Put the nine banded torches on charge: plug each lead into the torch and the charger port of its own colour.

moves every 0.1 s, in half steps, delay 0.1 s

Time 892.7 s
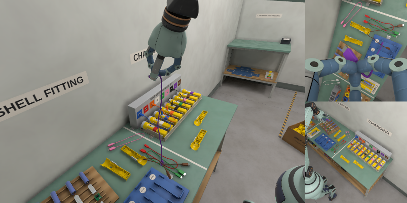C532 R501544356473591530562541433000t500494631i508504633m491503633e603503334

B501484500
B502482500
B502480500
R500500502 B502479500
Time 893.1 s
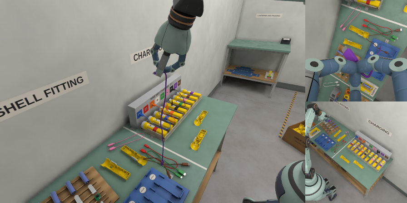C532 R505544363473591530562541433000t500494631i508504633m491503633e607503340

B502477500
B502475500
B502474500
B502472500
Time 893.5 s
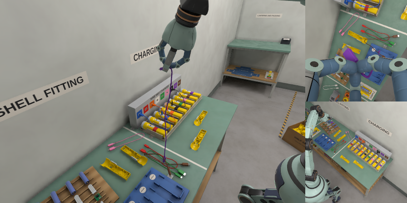C532 R511544372473591530562541433000t500494631i507504633m491503633e612503348

B503470500
B503469500
B503468500
B503467500
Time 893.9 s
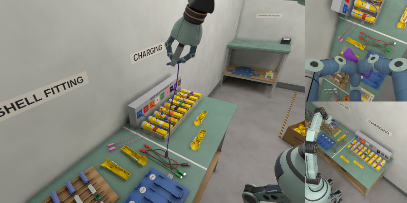C532 R518544384473591530562541433000t500494631i507504633m491503633e619503359

B503466500
B503465500
B503464500
B503463500
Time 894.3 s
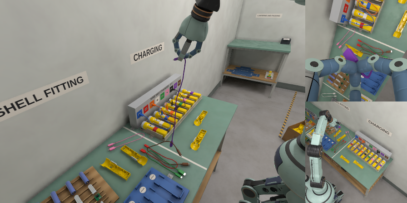C532 R527544398473591530562541433000t500494631i507504633m491503633e629503376

B503462500
B503462500
B503461500
B503460500
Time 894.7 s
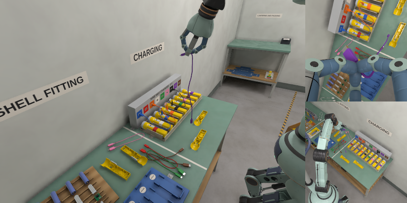C532 R535544411473591530562541433000t500494631i507504633m491503633e636503387

B503461500
B504460500
B504460500
B503460500
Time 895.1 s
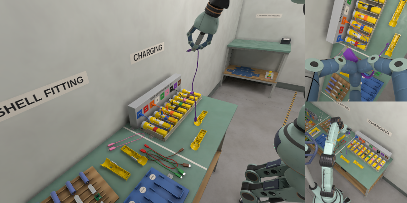C532 R545544428473591530562541433000t500494631i507504632m491503633e647503405

B503460500
B503461500
B504461500
B504462499
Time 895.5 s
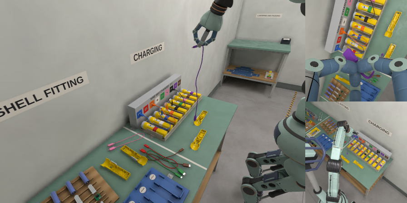C532 R554544441473591530562541433000t500494631i507504632m491503633e655503417

B503462499
B503462500
B503463501
B503464500
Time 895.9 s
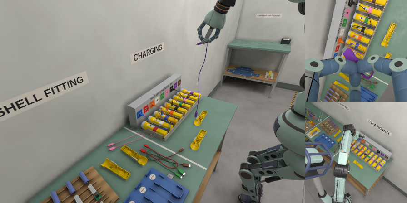C532 R562544456473591530562541433000t500494631i507504632m491503633e663504431

B503465500
B503466500
B503468500
B503468500
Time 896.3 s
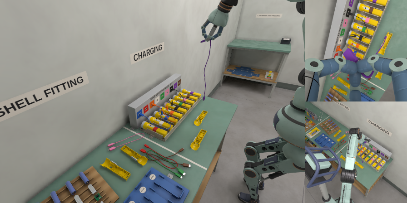C532 R571544470473591530562541433000t500494631i507504632m491503633e673503448

B503470500
B502471500
B502472500
B502474500
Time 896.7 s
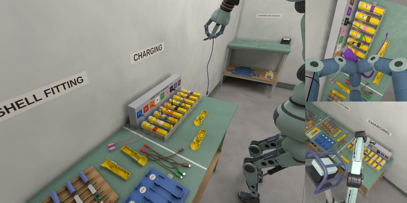C532 R577544480473591530562541433000t500494631i507504632m491503633e679503456

B502476500
B502477500
B502479500
B502481500
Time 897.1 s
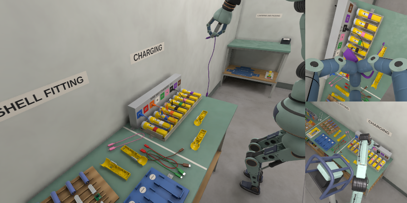C532 R584544490473591530562541433000t500494631i507504632m491503633e686503468

B502483500
B501485500
B501487500
B501489500
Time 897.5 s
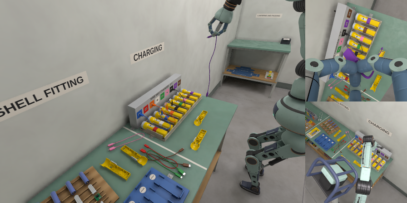C532 R587544496473591530562541433000t500494631i507504632m491503633e689503473

B501490500
B500492500
B500495500
B500497500
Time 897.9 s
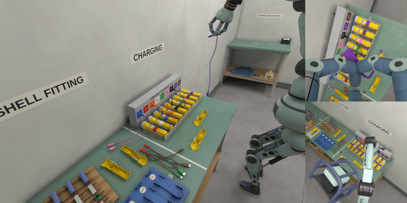C532 R589544499473591530562541433000t500494631i507504632m491503633e691503476

hold
hold
hold
hold
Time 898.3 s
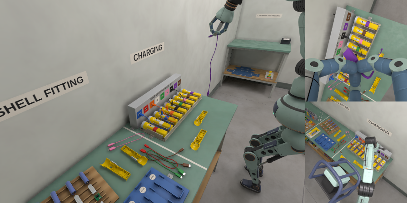C532 R589544499473591530562541433000t500494631i507504632m491503633e691503477

hold
hold
hold
hold
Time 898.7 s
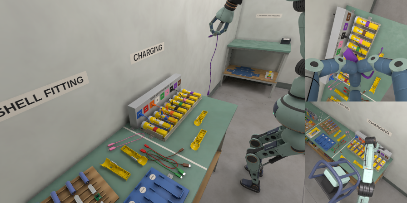C532 R589544499473591530562541433000t500494631i507504632m491503633e691503477

hold
hold
hold
hold
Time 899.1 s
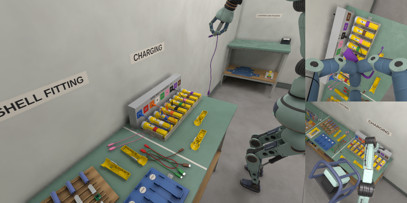C532 R589544499473591530562541433000t500494631i507504632m491503633e691503477

hold
hold
hold
hold
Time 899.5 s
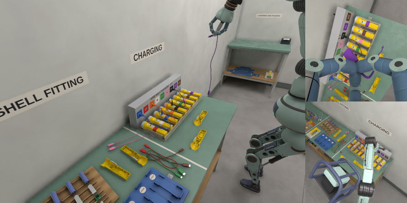C532 R589544499473591530562541433000t500494631i507504632m491503633e691503477

hold
hold
hold
hold
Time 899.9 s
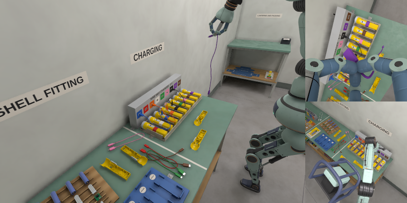C532 R589544499473591530562541433000t500494631i507504632m491503633e691503477

hold
hold
hold
hold
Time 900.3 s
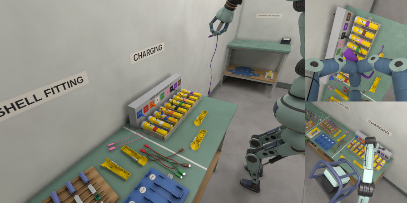C532 R589544499473591530562541433000t500494631i507504632m491503633e691503477

hold
hold
hold
hold
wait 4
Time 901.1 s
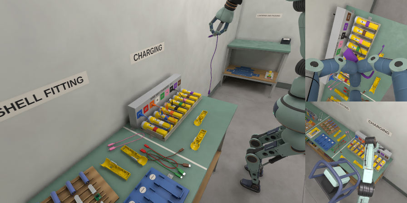C532 R589544499473591530562541433000t500494631i507504632m491503633e691503477

hold
hold
hold
hold
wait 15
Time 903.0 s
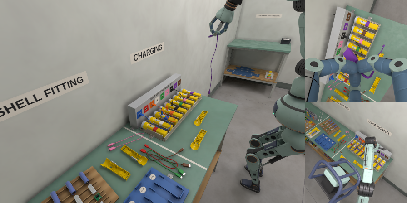C532 R589544499473591530562541433000t500494631i507504632m491503633e691503477

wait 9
R504502498
R508504497
R517506494
R523508490
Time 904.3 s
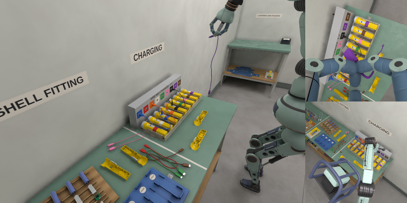C532 R590544499473591530562541433000t500494631i507504632m491503633e692503477

R531512487
R538514486
R542518482
R544518482
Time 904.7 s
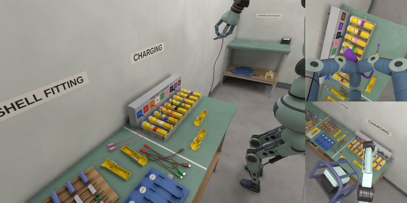C532 R598547496473591530562541433000t500494631i507504632m491503633e700500476

R546518482
R544518482
R542518482
R540516484
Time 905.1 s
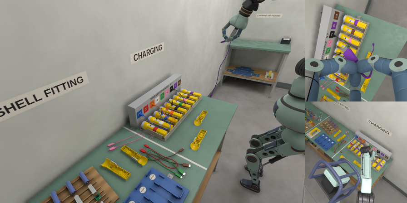C532 R608552492472591530562541433000t500494631i507504632m491503633e711497476

R536514485
R529512489
R519508492
R513504495
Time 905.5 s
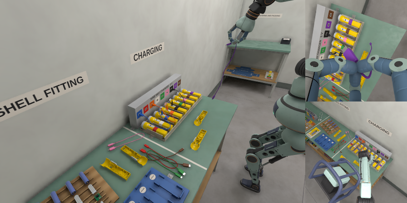C532 R615555489473591530562541433000t500494631i507504632m491503633e718496477

hold
hold
hold
R500502500
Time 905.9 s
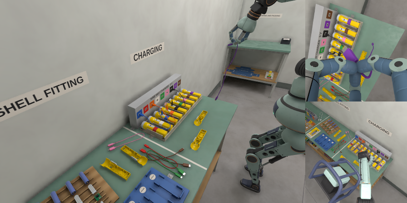C532 R616555489473591530562541433000t500494631i507504632m491503633e720496477

hold
R500500500
hold
hold
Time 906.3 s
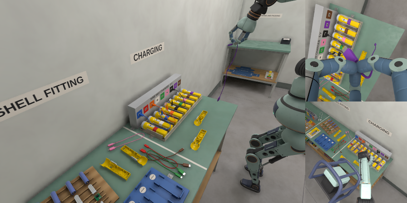C532 R616555489473591530562541433000t500494631i507504632m491503633e720496477

hold
hold
hold
hold
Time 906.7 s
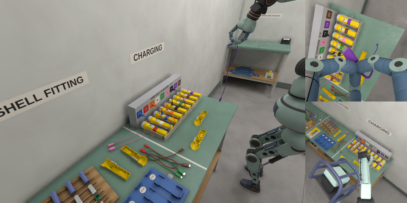C532 R616555489473591530562541433000t500494631i507504632m491503633e720496477

hold
hold
hold
hold
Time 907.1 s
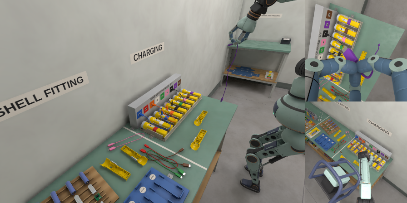C532 R616555489473591530562541433000t500494631i507504632m491503633e720496477

hold
hold
hold
hold
